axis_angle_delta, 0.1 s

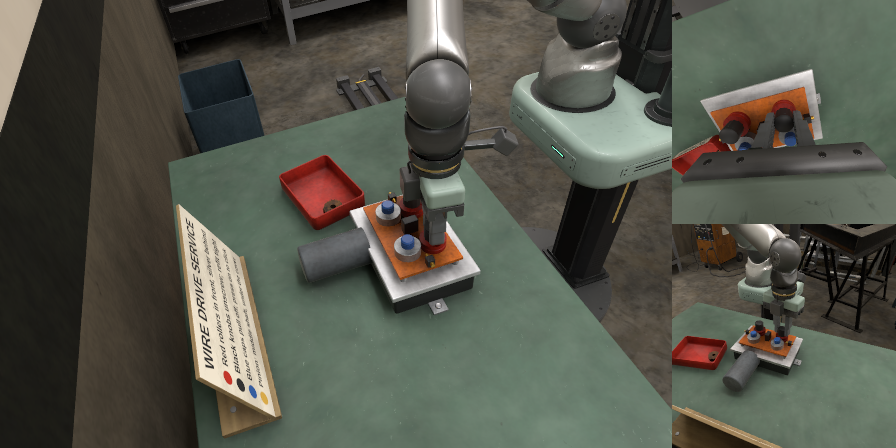R 500 305 104, 0 0 -100, 18 98 0, 26. Camera 727 765 648, -13 -69 -71, -95 30 -12

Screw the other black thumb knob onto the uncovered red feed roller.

position: 0.0 -0.1 0.0; rotation: 0.00 0.00 -1.00 29.0; gripper: 0.0
